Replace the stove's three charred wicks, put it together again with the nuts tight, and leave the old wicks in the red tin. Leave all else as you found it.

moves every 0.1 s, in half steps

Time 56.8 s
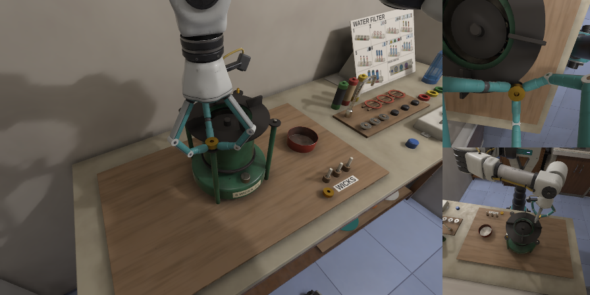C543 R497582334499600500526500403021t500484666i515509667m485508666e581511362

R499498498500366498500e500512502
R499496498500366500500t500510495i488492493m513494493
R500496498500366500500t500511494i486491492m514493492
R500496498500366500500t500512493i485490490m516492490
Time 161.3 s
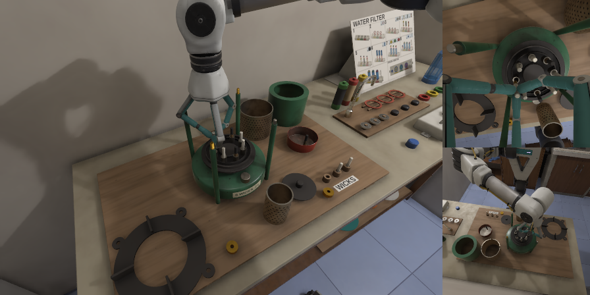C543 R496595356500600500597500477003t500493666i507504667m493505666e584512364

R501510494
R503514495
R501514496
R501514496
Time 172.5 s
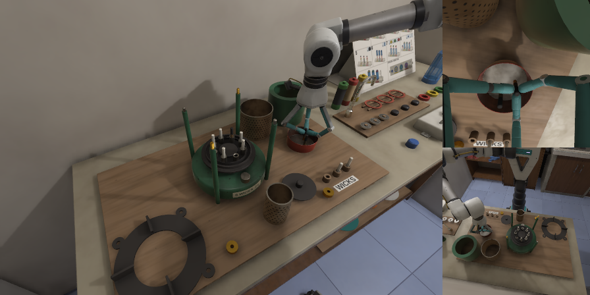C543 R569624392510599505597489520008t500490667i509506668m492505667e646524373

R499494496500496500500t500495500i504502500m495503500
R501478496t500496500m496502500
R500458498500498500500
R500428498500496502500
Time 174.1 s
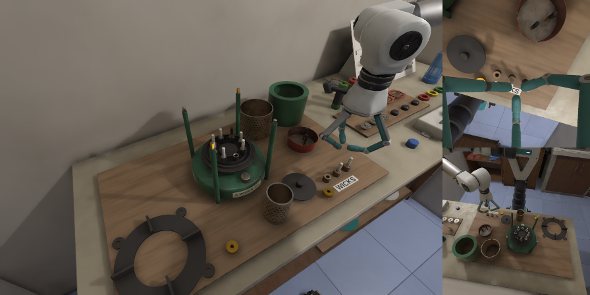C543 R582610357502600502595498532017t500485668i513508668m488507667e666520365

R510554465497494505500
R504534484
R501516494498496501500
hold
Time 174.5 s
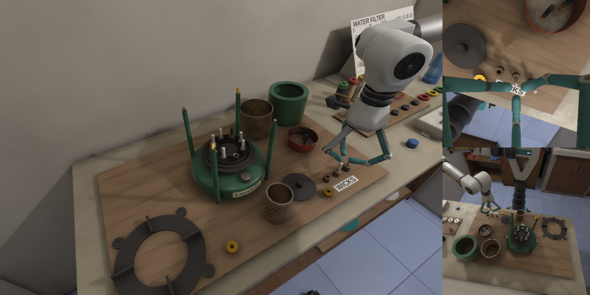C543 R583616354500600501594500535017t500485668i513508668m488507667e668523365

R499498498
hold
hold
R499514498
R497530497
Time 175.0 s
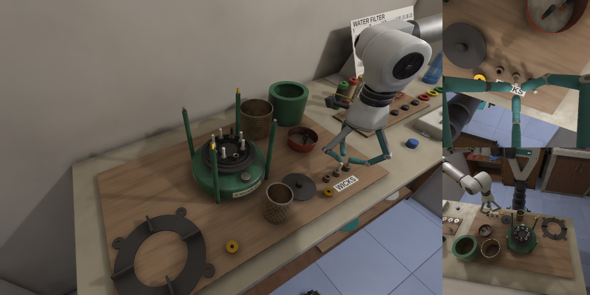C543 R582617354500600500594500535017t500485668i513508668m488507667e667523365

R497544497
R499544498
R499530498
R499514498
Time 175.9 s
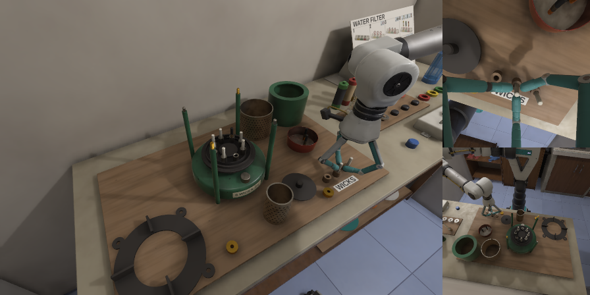C543 R582625354500600500594500535011t500489668i511506668m490506668e666527366

Rt500505500i495498500m504498500
Rt500505500i495498500m505497500
Rt500505500i495498500
Rt500502498i498498498m502498498
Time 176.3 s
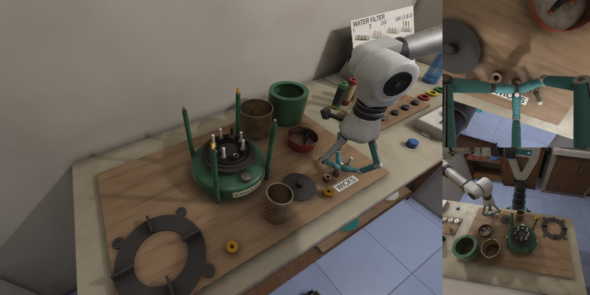C543 R582625354500600500594500535004t500493669i508505669m492505669e666527366

Rt500504496i494496495m506497495
Rt500507494i491495493m509495493
Rm509495494
hold
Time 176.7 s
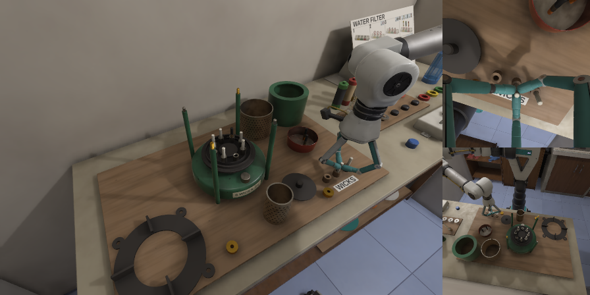C543 R582625354500600500594500535003t500493666i508504667m493504667e666527366

hold
R499494498
R499488498
R499478498
R499470498
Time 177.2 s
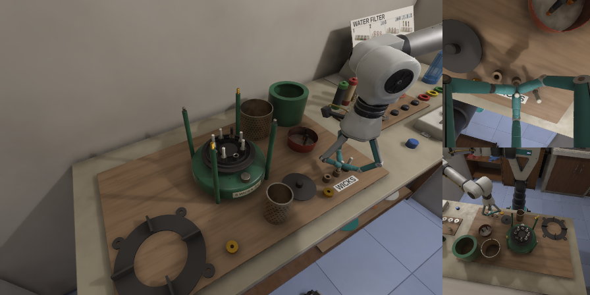C543 R582623354500600500594500535003t500493666i508504667m493504667e666526366

R499460498500498500500
R495450497500496500500e512478493
R476432496500492500500e492468500
R456414496500492500500e469458509
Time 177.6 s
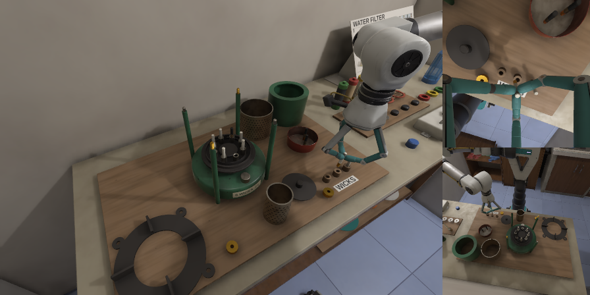C543 R580614354500600500592500538003t500493666i508504667m493504667e666522365

R433406494500490500500e449456515
R421402496500492500500e432454517
R415402494500492500500t500505497i491495494m509495494e426450515
R413400494500492500500
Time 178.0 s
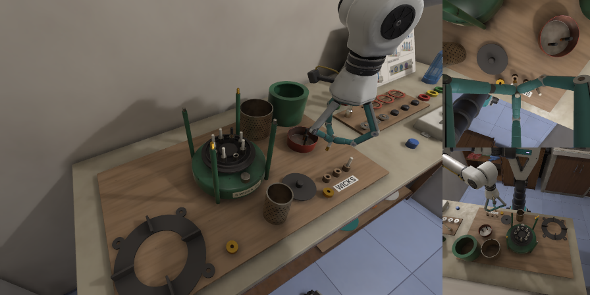C543 R567597353500600500590500543003t500493666i508504667m493504667e655514369

R413404494500490500500
R413404496500490500500
R413404494500492500500
R413404494500492500500
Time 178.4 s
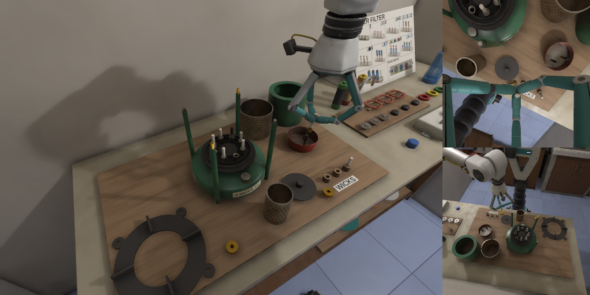C543 R552580353500600500588500548003t500493666i508504667m493504667e640505370

R413404494500492500500e424452492
R411410493500492500500
R401430493500492500500
R389462492500490500500
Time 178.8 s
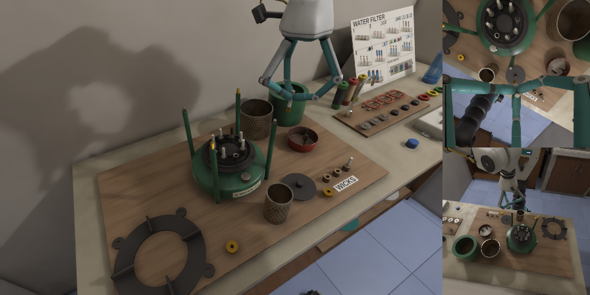C543 R536566352501600500585500552003t500493666i508504667m493504667e625497368

R386506493502490500500
R392546495501490502500
R407576494501492502500
R419592495500492502500e424546500
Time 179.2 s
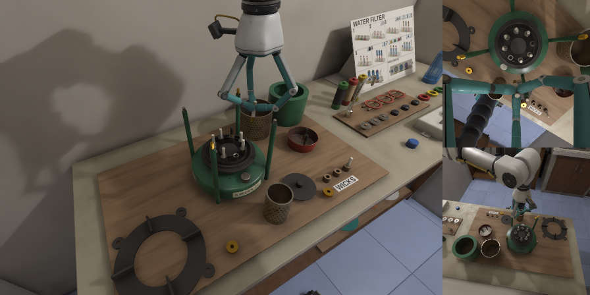C543 R518574352501600500582500557003t500493666i508504667m493504667e606500367

R437602495501492502500
R455604498501492502500t500505498i490496494m510496494
R474590496501492502500
R486570497500492500500
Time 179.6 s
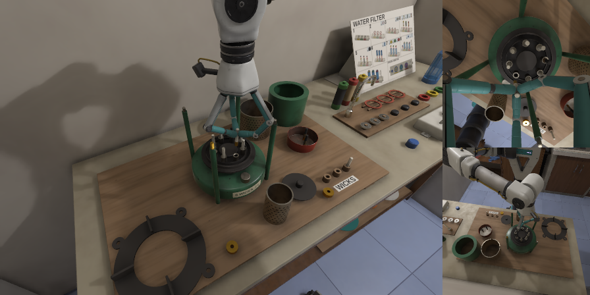C543 R510592352500600500580500561003t500493666i507504667m493505667e597508368

R495540497
hold
hold
hold
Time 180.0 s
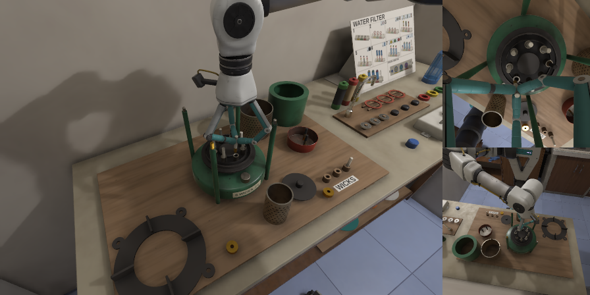C543 R510595351500600500578500562003t500493666i507504667m493505667e596511368

R502504500
R504512501
R504516501
R502514499
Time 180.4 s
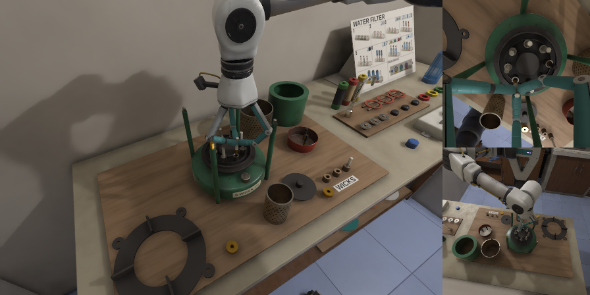C543 R510598352500600500578500562003t500493666i507504667m493505667e597512369

R500514498
R499514496
R497516495
R496516493
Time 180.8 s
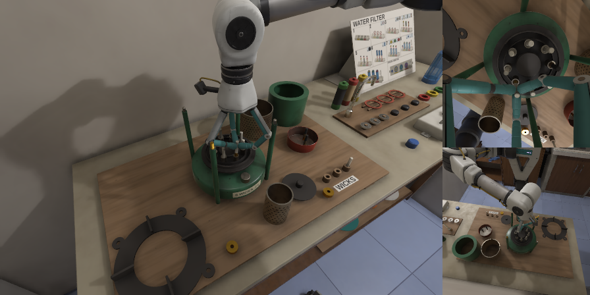C543 R510600352500600500578500562003t500493666i507504667m493505667e596514369

R496518493
R498522493
R499522496
R499522498
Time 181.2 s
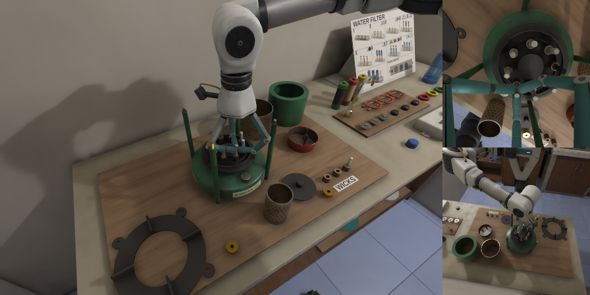C543 R510603351500600500579500562003t500493666i508504666m493505666e596515369

R499518498
R499516496
R499512496
hold
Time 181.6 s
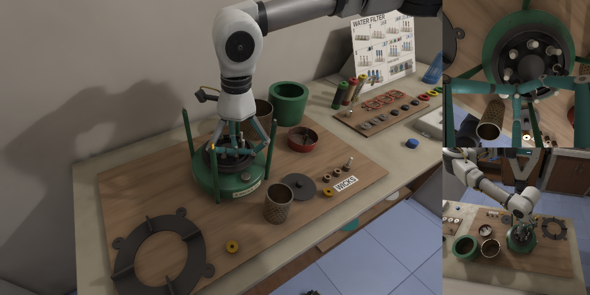C543 R510605351500600500579500562003t500493666i508505665m493505666e595516369

hold
hold
R501506496500498500500t500502499i495498498m505497498
R501502496500496500500t500500499i499500500m501500500
R501500496500494500500t500499500i501500500m499500500
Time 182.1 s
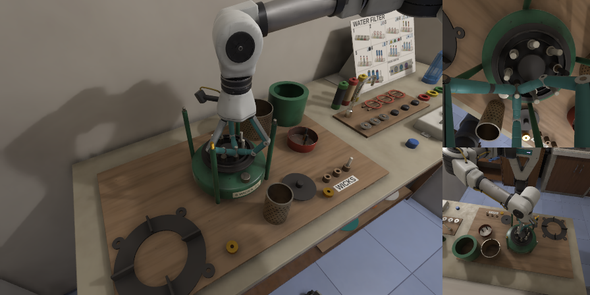C543 R510605351500600500578500563005t500492666i508505666m493505666e595516369

R500494498t500499500i501501500m498501500
R501478496t500498500i502501500m498501500
R499456496500496500500t500497500i502501500m498502500e505472495
R499424496502484500500t500496500i502502500m498501500e510462494
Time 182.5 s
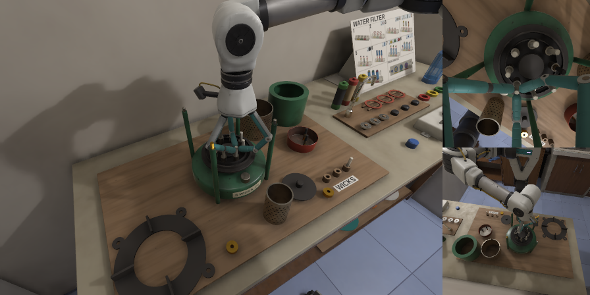C543 R510601351500600500576500565011t500489666i511506666m490507666e596515369

R498404501502468500500t500496501i501501501m498501501e510454492
R496414526500458500500i501501501m498501501
R493438556500454500500i501500501m498500501
R494490577500454500500
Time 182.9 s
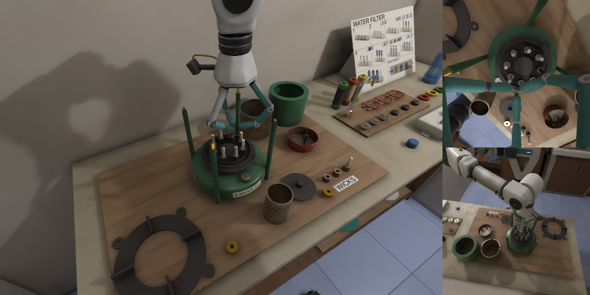C543 R509587357499600500558500581015t500486667i512507667m488507667e597509368

R492532584500454500500m499500501
R493550574500454500500
R493542556500456500500
R495524530502468500500
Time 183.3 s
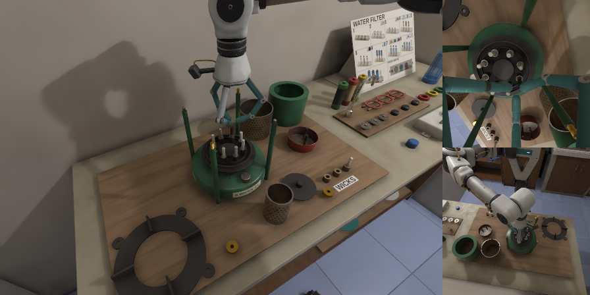C543 R508595370500600499534501594016t500486667i512507667m488507667e597515369

R498508510
hold
hold
hold
R500514498
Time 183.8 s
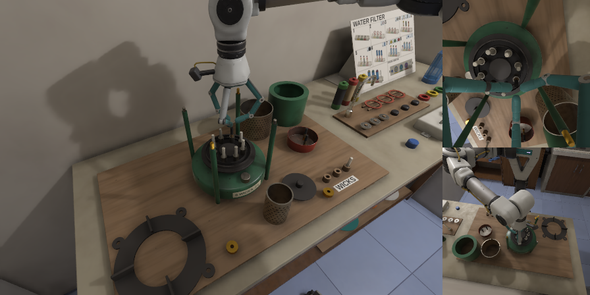C543 R508595370499600500530500595016t500486667i512507667m488507667e597516370

R500530498500500498500
R501542496
R499540496
R499528496
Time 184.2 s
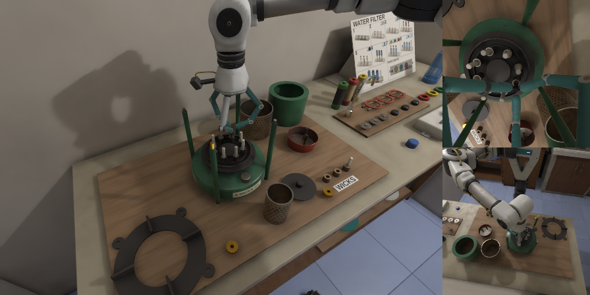C543 R508601370500600500530500595016t500486667i512507667m488507667e597519370

hold
hold
hold
Rt500502501i498499501m502499500
Rt500504501i496498501m504498500
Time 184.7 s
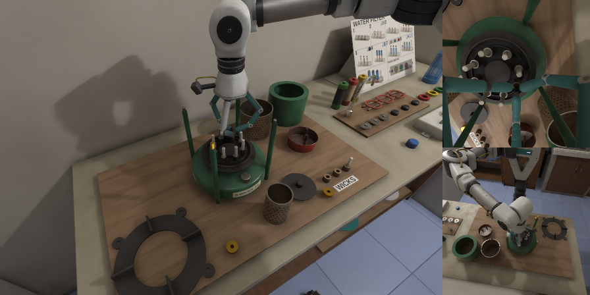C543 R508603370500600500530500595013t500487668i511506668m489507667e596520370

Rt500505500i496498500m504498500
Rt500505500i495497500m504497500
Rt500505500i499500500m504497500
Rt500500499m504497500
Rt500503497i496497497m503499498
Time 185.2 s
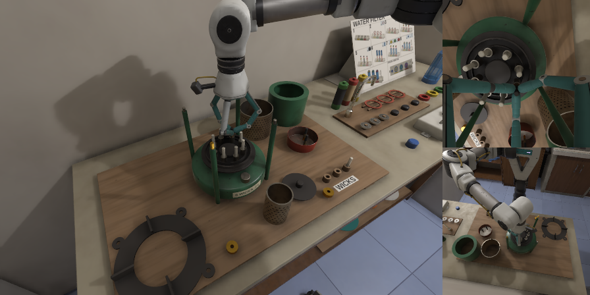C543 R508603370500600500530500595005t500491668i509505668m493504668e596520370

Rt500507495i491494494m507497495
Rt500508495i490494494m508496494
hold
Rt500507496
hold
Ri490494494
Rm508495494
Rt500508496
R499490498i489493494m509495494
R499484498
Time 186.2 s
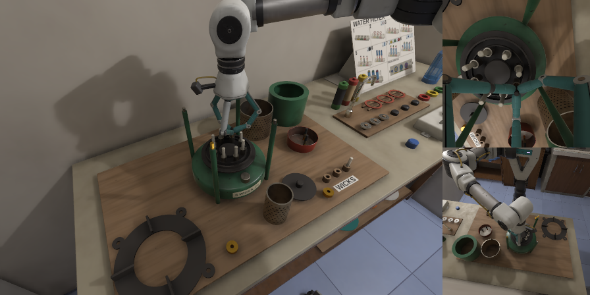C543 R508603370500600500530500595003t500493667i508505668m494504667e597520370

R499476498i489493493m509494493
R499472496t500509494i487492491m511494492
R501468496
R501464496
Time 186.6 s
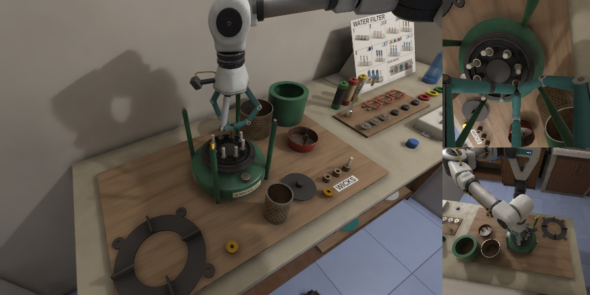C543 R508600371500600500530500595003t500493667i508505668m494504667e597518370

R499462496m511493492
R499462496
R499476496
hold
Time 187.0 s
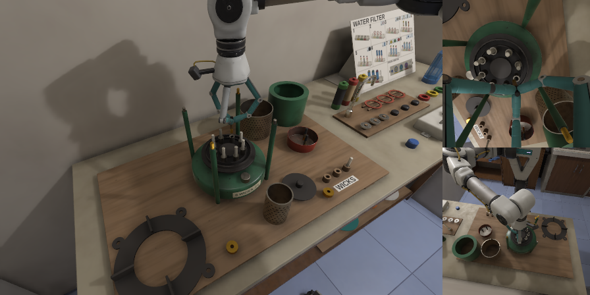C543 R508594370500600500530500595002t500493666i507505668m494504667e597516370

hold
R500504498
hold
R502500499
R506482499500502500500t500508496i487491491m511494492
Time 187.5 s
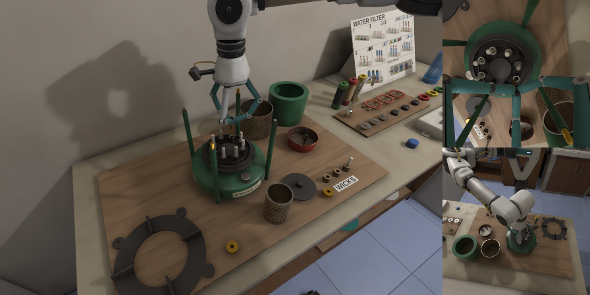C543 R508595370500600500530500595002t500493666i507505668m494504667e597516370

R514462501500504500500
R527434506500506500500
R542414512500510500500e545454500
R563412521500516500500
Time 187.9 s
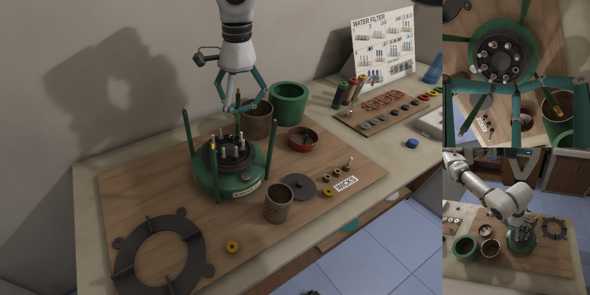C543 R512586372500600500533500594002t500493666i507505668m494504667e602511370

R582432526500520500500
R595478531500524498500
R601522534500524500500
R601554532500526498500
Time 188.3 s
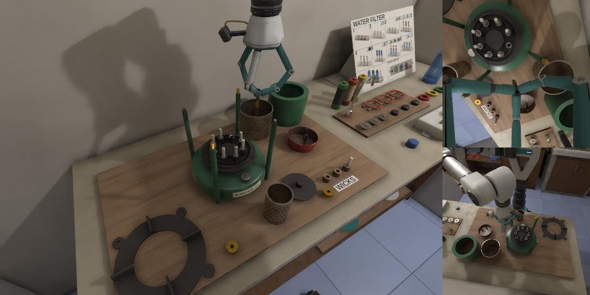C543 R527580377500600500545500589002t500493666i507505668m494504667e617508372

R601566532500526498500
R599568532500524500500
R597568531500524500500e594534502
R595568531500524500500t500507497i487491490m512494492e589530497
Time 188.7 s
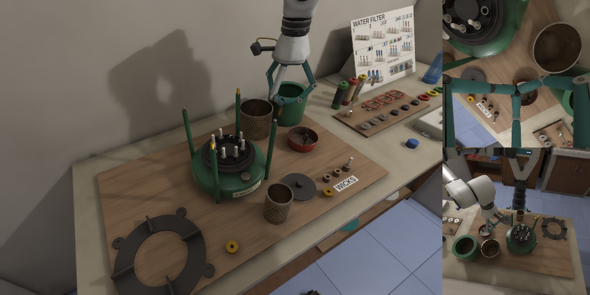C543 R545592384499600500558500581002t500493666i507505668m494504667e634514373

R592564530500524498500
R574552524500518498500
R555538517500514500500
R531520509
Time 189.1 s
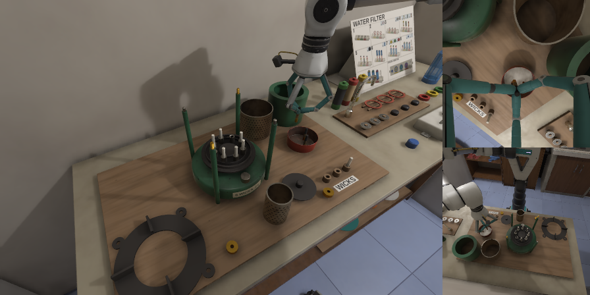C543 R559602389500600500568500574003t500493667i507505668m494504667e646518372

hold
hold
R499498496
hold
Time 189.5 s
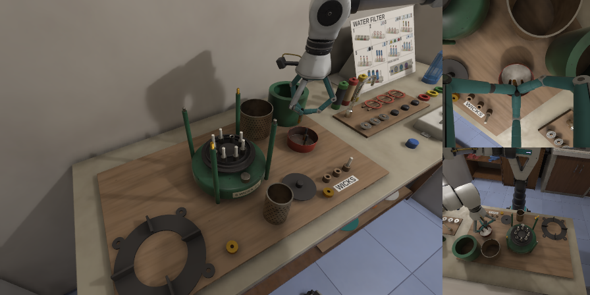C543 R561603389500600500569500573003t500493667i507505668m494504667e648519372

R499500498500500498500
R499514498505500497500
R499534496510500494500
R499554494516500492500
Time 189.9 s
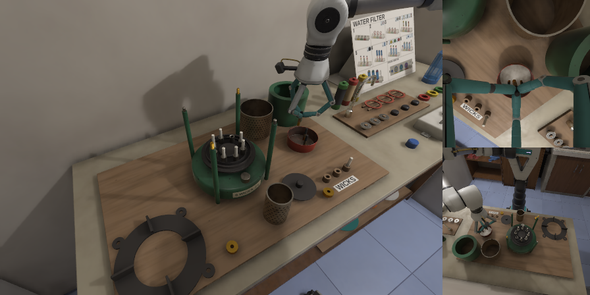C543 R561607389502600504569496573003t500493667i507505668m494504667e646519372

R499568496519500490500
R499574496514500493500
R499572498509500496500
R500558498
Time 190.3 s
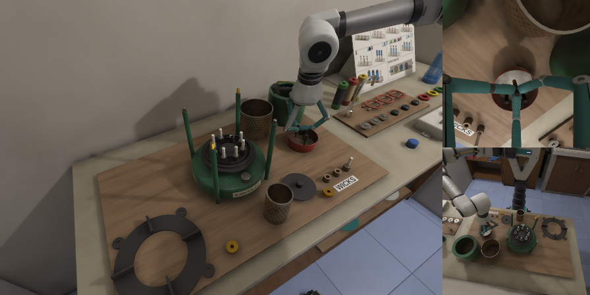C543 R561619390506599511568488572003t500493667i507505668m494504667e642523373

R500542498
R501522496
hold
hold
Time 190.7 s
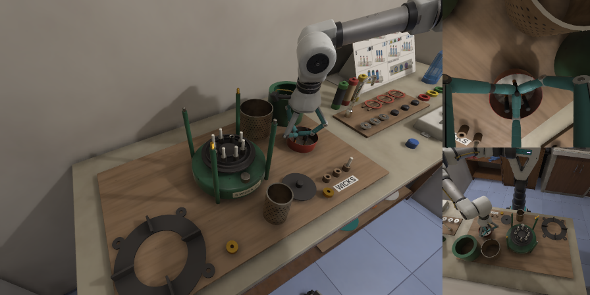C543 R561624390506599512568487572003t500493667i507505667m494504667e642525374

R499498498
hold
Rt500505498i490493493m509496495
R499498498500498500500t500502499i496497498m503498498
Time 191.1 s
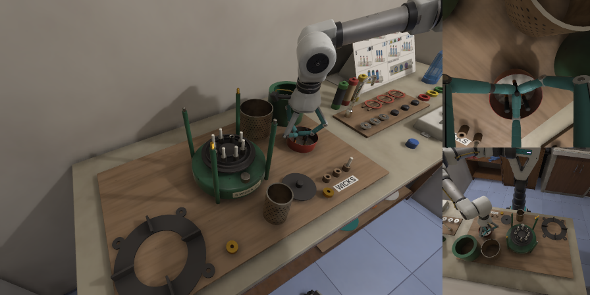C543 R561624390506599512568487572003t500492667i507505668m494504667e642525374

R500498498500496500500t500499500i500500501m499500500
R500498498500496500500t500499500i501501500m499501500e504496499
R500498498500496500500t500498500i502501500m499501500
R499498498500496500500t500498500m498501500
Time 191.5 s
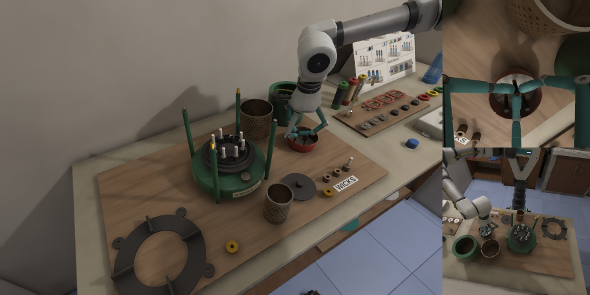C543 R561624390506599512567488574007t500490667i509506668m492505667e642525374

R499496498500496500500t500495500i504502500m495502500
R499480498m496502500
R499458498500498500500i502501499
R499426498500496502500m499501500
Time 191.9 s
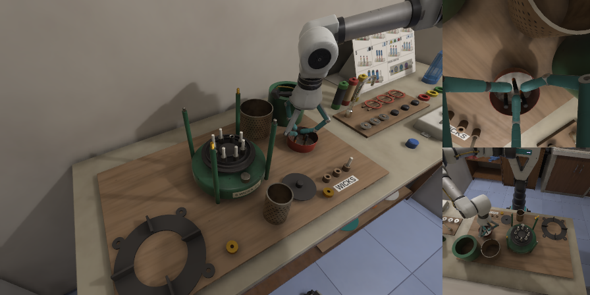C543 R561620390505599512565488575016t500486667i512508668m488507667e642524373

R501402496498492501500
R503384495496490501500
R511386486494490501500
R534424463494490501500
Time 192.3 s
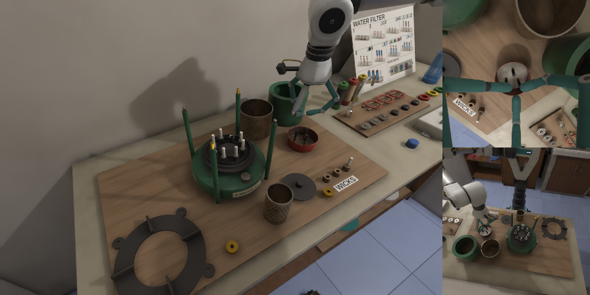C543 R562601389503599509561490578016t500486667i512507667m487507667e646517372

R560474436494490501500
R579512420493492503500
R584530413493492503500e593518471
R584536413494492501500e592518466
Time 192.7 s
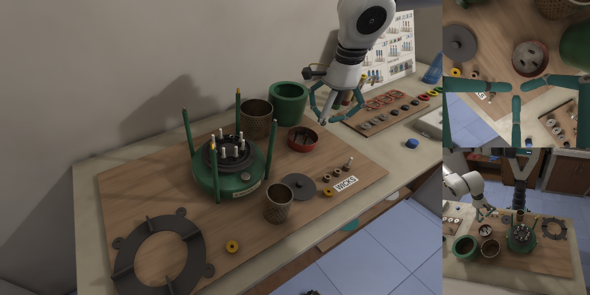C543 R575603375502600506557494582016t500486667i512507667m487507667e660518368

R581540412494490501500e587522463
R578544416494490501500e581530462
R571546425494490501500
R553548443492490500500
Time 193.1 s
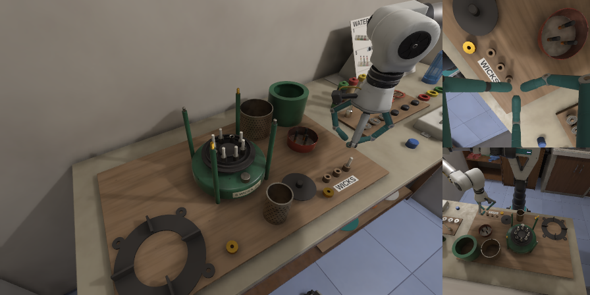C543 R589611362500600503552497585016t500486667i512507667m487507667e674522361

R531544464494492501500
R512530484494494501500
R503514495
hold
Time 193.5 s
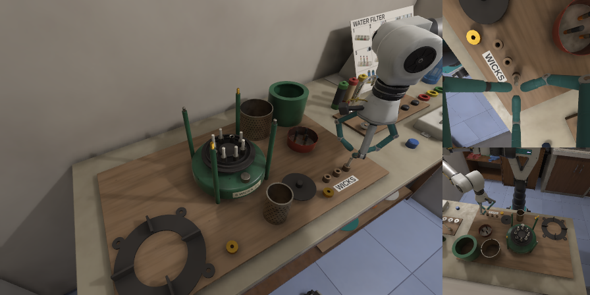C543 R591616359500600500549500587016t500486667i512507667m487507667e678526359

hold
hold
R497514497
R497532497
R497544497
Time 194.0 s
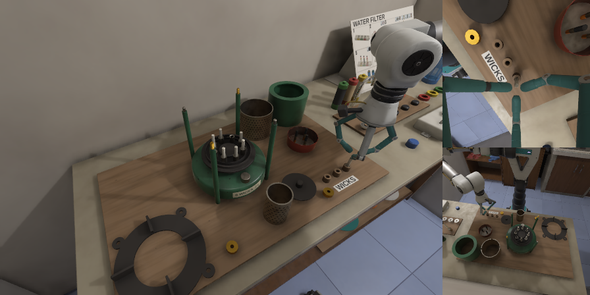C543 R591619358500600500549500587016t500486667i512507667m487507667e678527360

R497544497
R499530498
hold
hold
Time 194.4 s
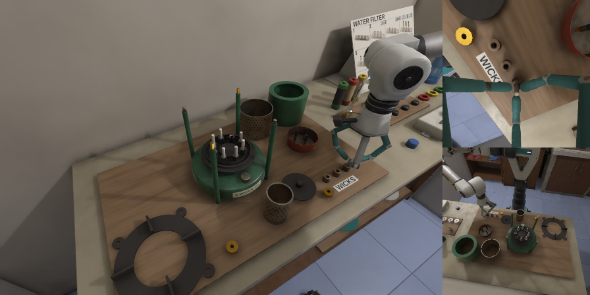C543 R591625358500600500549500587016t500486667i512507667m487507667e676529361

hold
R499498498t500502500i498498500m502499500
Rt500505500i496497500m504498500
Rm504498500
Rt500505500i496498500m504498500
